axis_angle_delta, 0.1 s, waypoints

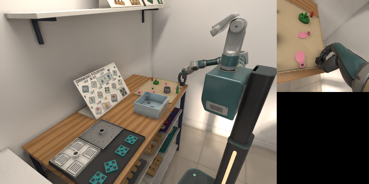R 493 -416 915, 1 0 -100, 95 -31 1, 25, tips 15 27 124, 23 67 125, 6 68 125, -10 40 62, -21 39 56. Base. Camera -139 830 1565, 61 -63 -48, -73 -68 -3

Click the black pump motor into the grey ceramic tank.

position: 0.0 0.2 0.6; rotation: 0.19 0.98 0.00 0.8; gripper: 1.0; thumb: 0.1 0.5 -0.1; index: 0.0 -0.3 0.0; middle: 0.0 -0.2 0.0; ring: 0.0 0.1 -0.2; little: 0.0 0.1 -0.1
base: 0.0 0.0 0.0
